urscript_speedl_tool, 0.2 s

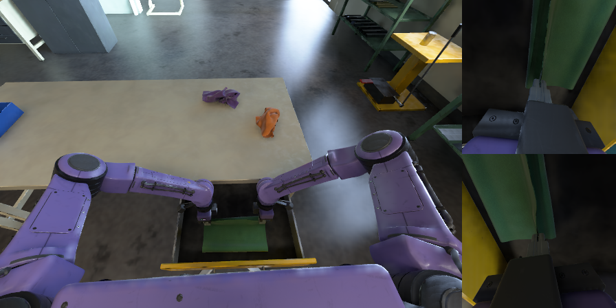R 135 785 212, 1 97 -23, -2 23 97, 2. L -101 784 205, 1 97 -23, 3 -23 -97, 2. Base. Head -3 54. Camera 1475, 0 81 58, 100 0 0

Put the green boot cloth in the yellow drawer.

speedl(in_tool([0.000, 0.000, 0.000, -0.02, 0.00, 0.00]), a=5) # right
rq_move(194) # right
speedl(in_tool([0.000, 0.000, 0.000, 0.02, 0.00, 0.00]), a=5) # left
rq_move(205) # left
set_base([0.000, 0.000, 0.00])
set_head([0.00, 0.00])
